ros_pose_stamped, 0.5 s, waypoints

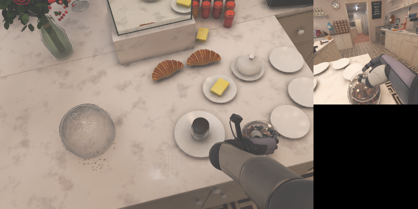R 267 -458 145, 15 -81 -57, -98 -18 0, 4, tips 14 27 102, 14 51 103, 6 37 58, -9 34 52. Camera 327 -72 847, 33 -37 -87, -84 -54 -9
pose: {position: {x: 0.2673, y: -0.4579, z: 0.1453}, orientation: {x: 0.680, y: -0.566, z: 0.356, w: 0.298}}
gripper: {position: 0.0043}
thumb: {thumb_x: 0.0138, thumb_y: 0.0270, thumb_z: 0.1021}
index: {index_x: 0.0140, index_y: 0.0508, index_z: 0.1028}
middle: {middle_x: 0.0057, middle_y: 0.0369, middle_z: 0.0585}
ring: {ring_x: -0.0086, ring_y: 0.0339, ring_z: 0.0524}

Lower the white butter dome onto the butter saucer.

pose: {position: {x: 0.3438, y: -0.5982, z: 0.1589}, orientation: {x: 0.694, y: -0.539, z: 0.376, w: 0.295}}
gripper: {position: 0.0189}
thumb: {thumb_x: 0.0126, thumb_y: 0.0173, thumb_z: 0.1049}
index: {index_x: 0.0127, index_y: 0.0610, index_z: 0.1055}
middle: {middle_x: 0.0057, middle_y: 0.0369, middle_z: 0.0621}
ring: {ring_x: -0.0087, ring_y: 0.0341, ring_z: 0.0557}
